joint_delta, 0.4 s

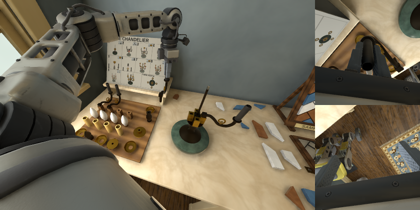R joints 24 116 14 109 129 -115 26, 250 -390 441, 0 0 -100, 0 -100 0, 110. L joints 109 45 -105 76 -76 93 -11, 521 296 264, -1 0 -100, -64 -77 1, 19. Torso joints 472. Base. Head 36 44. Camera 106 49 509, 58 43 -69, 59 -80 0

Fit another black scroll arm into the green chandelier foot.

R501500500499500499500500 L495338522378524516543481
